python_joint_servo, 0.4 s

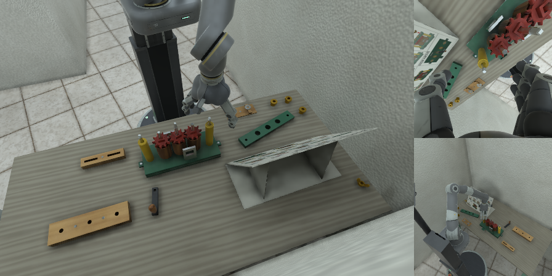R joints -37 48 -49 109 30 64 91, 548 11 221, -12 6 -99, -82 -56 6, 138, tips 0 -83 176, 30 80 178, 0 79 178, -30 80 179. Torso joints 877. Base. Camera 976 -217 781, -50 25 -83, 45 89 0
arm.servo_j([-0.646, 0.834, -0.848, 1.895, 0.527, 1.121, 1.587])
arm.gripper.move(0.138)
arm.move_thumb(0.000, -0.083, 0.176)
arm.move_index(0.030, 0.080, 0.178)
arm.move_middle(0.000, 0.079, 0.178)
arm.move_ring(-0.030, 0.080, 0.179)
torso.move(0.877)
base.move(0.000, 0.000, 0.000)

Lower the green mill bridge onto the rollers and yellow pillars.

arm.servo_j([-0.760, 0.798, -0.813, 1.845, 0.415, 1.123, 1.453])
arm.gripper.move(0.112)
arm.move_thumb(0.000, -0.071, 0.176)
arm.move_index(0.030, 0.063, 0.178)
arm.move_middle(0.000, 0.062, 0.178)
arm.move_ring(-0.030, 0.065, 0.179)
